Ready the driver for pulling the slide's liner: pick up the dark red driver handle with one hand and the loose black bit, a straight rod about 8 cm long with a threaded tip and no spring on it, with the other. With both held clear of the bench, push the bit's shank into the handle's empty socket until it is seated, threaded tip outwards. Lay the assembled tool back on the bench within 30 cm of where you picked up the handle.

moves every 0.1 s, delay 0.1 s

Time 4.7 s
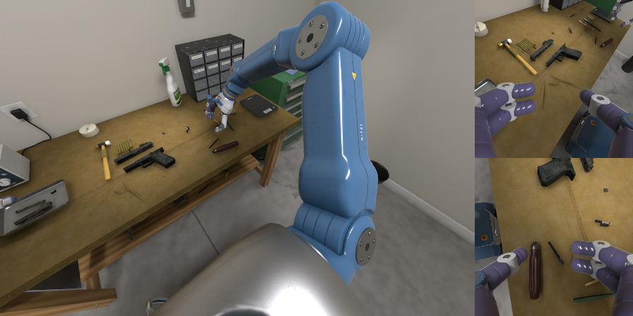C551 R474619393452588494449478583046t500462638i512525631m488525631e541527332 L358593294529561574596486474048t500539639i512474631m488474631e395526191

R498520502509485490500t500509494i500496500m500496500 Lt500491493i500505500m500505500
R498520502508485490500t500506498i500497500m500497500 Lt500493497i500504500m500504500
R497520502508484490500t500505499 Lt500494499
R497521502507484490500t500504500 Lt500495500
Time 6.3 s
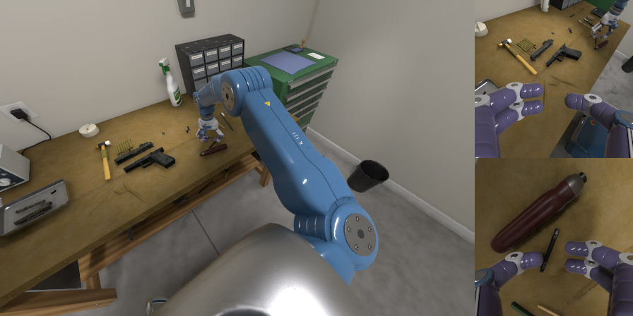C551 R468649397500600500401500514025t500478629i512520630m488520630e509548335 L358593294529561574596486474024t500521630i512480631m488480631e395526191

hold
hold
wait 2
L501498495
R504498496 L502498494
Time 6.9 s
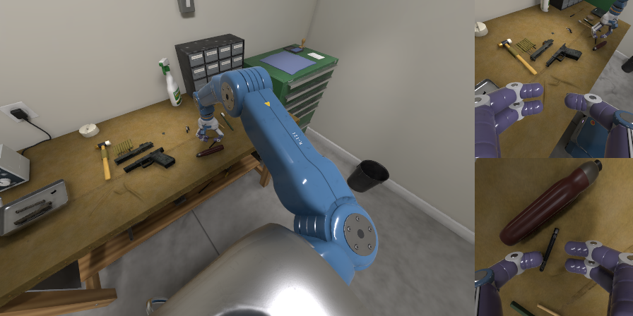C551 R468649398500600500401500513025t500478629i512520630m488520630e509549335 L358593294529561574596486474024t500521630i512480631m488480631e395526191

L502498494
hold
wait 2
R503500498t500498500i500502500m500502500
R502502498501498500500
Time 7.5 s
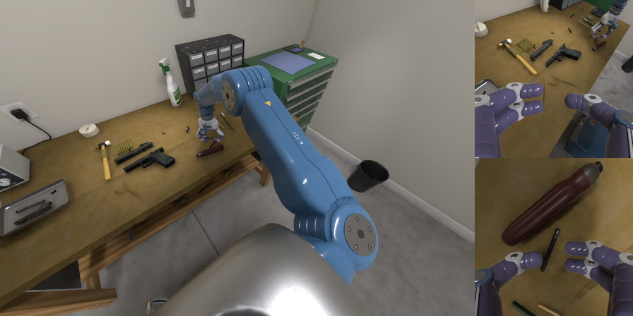C551 R469649397500600499401500513025t500478629i512520630m488520630e510548335 L359593293529561574596486474024t500521630i512480631m488480631e395526190

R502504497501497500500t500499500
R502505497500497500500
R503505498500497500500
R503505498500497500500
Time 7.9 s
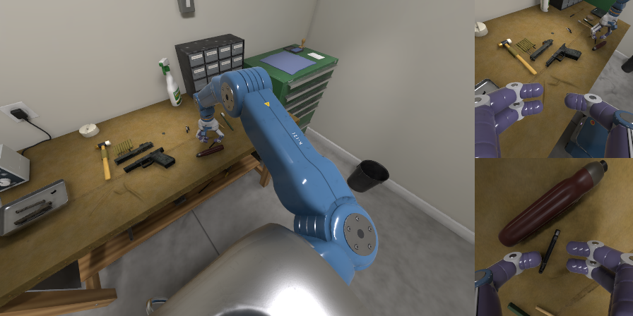C551 R468651398500600500400500510028t500477629i512522630m488522630e509550335 L359593293529561574596486474024t500521630i512480631m488480631e395526190

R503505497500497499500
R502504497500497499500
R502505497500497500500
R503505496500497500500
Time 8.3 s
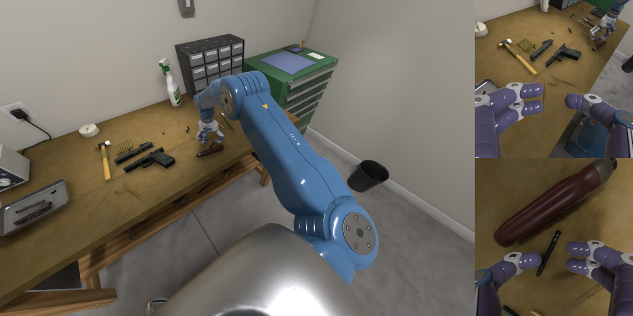C551 R468653398500600500400500505028t500477629i512522630m488522630e508552336 L359593293529561574596486474024t500521630i512480631m488480631e395526190

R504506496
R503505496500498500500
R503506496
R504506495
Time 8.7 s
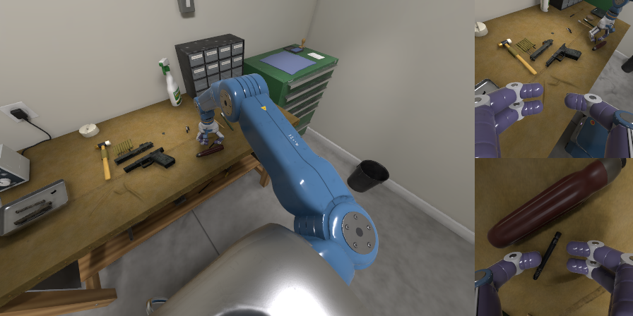C551 R468655398500600500400500501028t500477629i512522630m488522630e508553336 L359593293529561574596486474024t500521630i512480631m488480631e395526190

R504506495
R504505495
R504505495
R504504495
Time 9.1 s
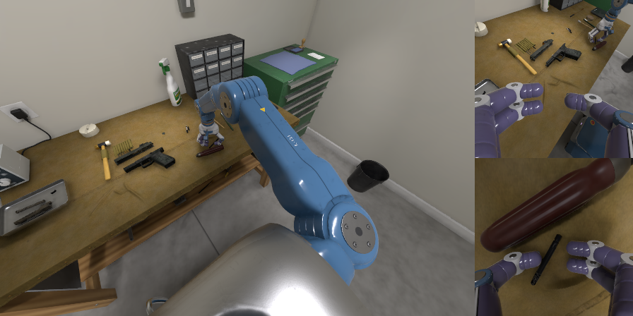C551 R468658398500600500400500501028t500477629i512522630m488522630e508555336 L359593293529561574596486474024t500521630i512480631m488480631e395526190

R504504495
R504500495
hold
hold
